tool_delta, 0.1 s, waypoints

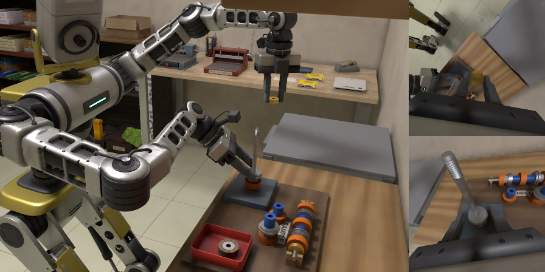R 129 466 834, 76 64 -8, -10 0 -99, 58. L 196 319 971, 0 100 0, 99 0 14, 29. Base. Camera 554, 1 41 91, 100 -2 0

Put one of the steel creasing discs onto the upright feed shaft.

R489525468500500500500 L500501501500500500471 B500500500
